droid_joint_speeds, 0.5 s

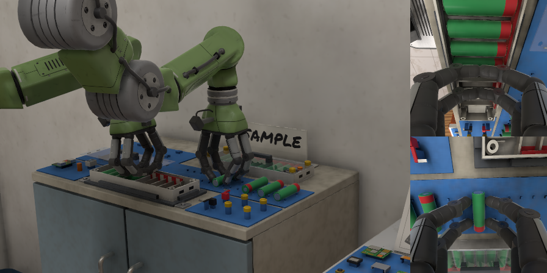R joints -9 5 25 71 135 126 55, 512 -130 18, 0 0 -100, 1 100 0, 19, tips 18 -18 146, 18 18 146, -18 17 146, -18 -17 146. L joints -26 -14 36 82 146 122 -15, 403 -2 22, 1 -17 -99, 100 -1 1, 0, tips 18 6 128, 18 -5 128, -18 -6 130, -18 6 130. Torso joints 808. Base. Camera -505 -939 427, 74 63 -24, 64 -77 -4

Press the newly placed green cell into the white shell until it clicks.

[0.00, -0.01, 0.00, 0.01, 0.00, 0.00, 0.00, 1.00, 0.000, 0.007, 0.000, 0.000, -0.009, 0.000, 0.000, -0.008, 0.000, 0.000, 0.007, 0.000, 0.04, -0.07, 0.12, 0.06, -0.10, 0.17, -0.13, 1.00, 0.000, 0.000, 0.000, 0.000, 0.000, 0.000, 0.000, 0.000, 0.000, 0.000, -0.002, -0.001, 0.000, 0.000, 0.000, 0.000]
